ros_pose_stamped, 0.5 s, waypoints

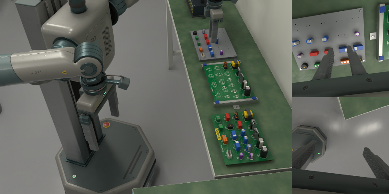R 386 -462 267, 0 0 -100, 0 -100 0, 128. L 516 362 77, 0 0 -100, 44 -90 0, 36. Base. Camera 805 -1031 1039, -32 65 -69, 93 37 -7
right_pose: {position: {x: 0.3861, y: -0.4619, z: 0.2667}, orientation: {x: -1.000, y: 0.000, z: 0.001, w: 0.002}}
right_gripper: {position: 0.1280}
left_pose: {position: {x: 0.5163, y: 0.3625, z: 0.0766}, orientation: {x: 0.974, y: 0.228, z: 0.002, w: 0.001}}
left_gripper: {position: 0.0357}
base: {forward: 0.0000, left: 0.0000, turn_left: 0.000}

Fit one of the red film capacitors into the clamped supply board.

right_pose: {position: {x: 0.3860, y: -0.4616, z: 0.2671}, orientation: {x: -1.000, y: 0.000, z: 0.001, w: 0.001}}
left_pose: {position: {x: 0.4646, y: 0.4379, z: 0.0595}, orientation: {x: 0.974, y: 0.229, z: -0.001, w: -0.001}}
base: {forward: -0.0001, left: 0.0000, turn_left: 0.000}
